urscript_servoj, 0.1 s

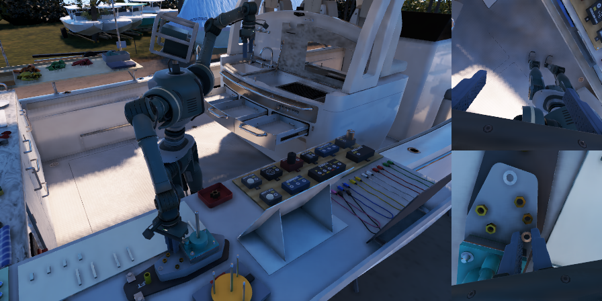R joints -36 120 -32 79 -27 40 56, 296 -647 65, 0 0 -100, -99 15 0, 14. L joints -1 141 37 93 -32 109 -148, 312 276 536, 0 0 -100, 0 -100 0, 110. Torso joints 508. Base. Camera 689 -1257 865, -27 82 -51, 95 31 0
servoj([-0.6228, 2.0993, -0.5568, 1.3741, -0.4649, 0.6903, 0.9794]) # right
rq_move(223) # right
servoj([-0.0117, 2.4659, 0.6373, 1.6265, -0.5668, 1.8951, -2.5880]) # left
rq_move(0) # left
set_torso([0.508])
set_base([0.000, 0.000, 0.0000])

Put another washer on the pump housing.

servoj([-0.6050, 2.1078, -0.5704, 1.3796, -0.4617, 0.6979, 0.9775]) # right
rq_move(234) # right
set_base([0.000, 0.000, -0.0002])
